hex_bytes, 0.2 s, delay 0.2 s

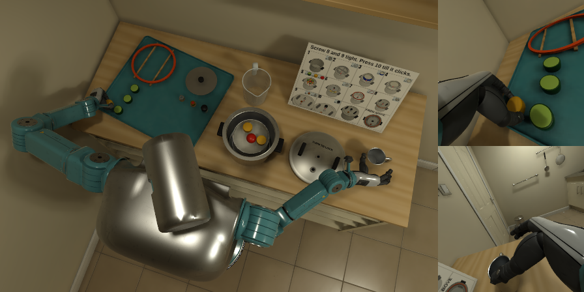R 529 1239 312, 55 45 71, 79 0 -61, 92, tips 15 -7 124, 21 101 125, 4 100 125. L -574 1369 649, 13 99 4, 30 0 -95, 22, tips 15 -20 124, 15 -70 125, 7 -44 68. Base. Camera 1395, -5 95 30, 100 5 0

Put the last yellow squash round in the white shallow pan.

80080080080080080008480080080080080080080080080080E80079C800800800EC58008008008008008008008007EF800800800
